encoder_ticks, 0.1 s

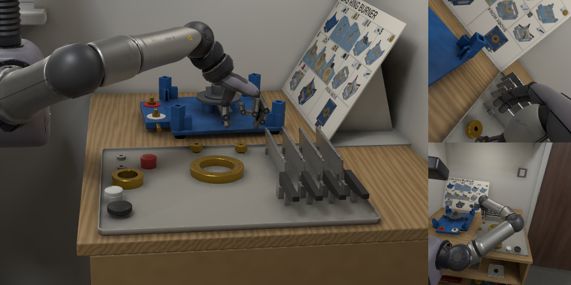R joints 133 54 59 108 -95 -65 55, 530 -164 69, 0 0 -100, 100 0 0, 46, tips 13 10 105, 20 69 106, 5 69 106, -9 34 55. Torso joints 612. Base. Camera 290 -1520 549, 12 93 -36, 99 -13 2
3564,2665,2723,3280,968,1313,2669,46,13,10,105,20,69,106,5,69,106,-9,34,55,612,0,0,2048

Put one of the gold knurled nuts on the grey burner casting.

3557,2673,2713,3289,952,1324,2674,46,12,10,105,21,69,106,5,69,106,-9,34,55,612,0,0,2048
